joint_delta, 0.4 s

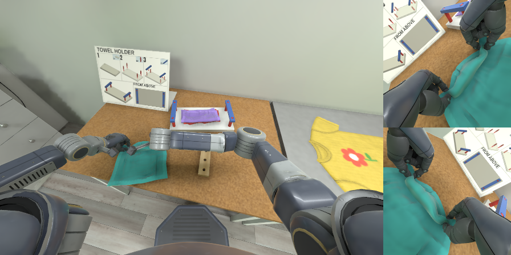R joints -7 61 -82 85 28 -77 64, 426 165 815, -1 -1 -100, 89 45 -2, 0, tips 16 50 120, 15 65 124, 7 45 63, -10 41 57, -22 42 51. L joints 91 86 -114 113 64 -35 20, 407 325 815, -2 0 -100, -97 25 2, 0, tips 16 -53 118, 17 -66 125, 7 -45 63, -10 -41 57, -22 -41 51. Torso joints 518. Base. Head 0 52. Camera 107 1 1373, 62 0 -78, 0 -100 0

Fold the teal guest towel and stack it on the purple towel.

R499502502498503499498500t501505499i502488497m500500500r500502499l500500500 L498502501496503498498500t501498500i500512497m500500500r500499499l500500500 B500500500
